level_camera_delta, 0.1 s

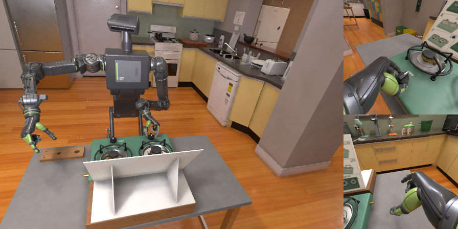R -502 598 673, 62 77 -15, -20 -3 -98, 57, tips 15 -3 124, 15 96 125, 6 43 74, -10 40 66, -21 39 59. L -50 722 964, -9 75 -65, -99 1 15, 17, tips 17 -25 124, 16 -68 125, 6 -45 63, -10 -43 56, -22 -42 51. Camera 799, 5 50 87, 99 -11 0

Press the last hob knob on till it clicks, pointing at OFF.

R500500500500500500499t500500500i500500500m500500500r500500500l500500500 L499512503502500500485t501470489i504529489m500500500r500500500l500500500
